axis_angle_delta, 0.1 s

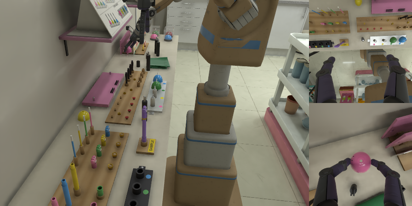R 556 -464 101, 51 -19 -84, -34 -94 0, 47, tips 0 -31 146, 0 32 146. L 342 224 409, 0 0 -100, 0 -100 0, 126, tips 0 75 146, 0 -74 147. Base. Camera 209 1150 677, 8 -85 -52, -99 -11 3

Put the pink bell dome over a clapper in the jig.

right position: 0.0 0.0 3.0; rotation: 0.29 0.94 -0.19 0.4; gripper: 3.3; thumb: 0.0 1.1 -0.2; index: 0.0 -1.7 -0.4
left position: 0.0 0.0 0.0
base: 0.0 0.0 0.0
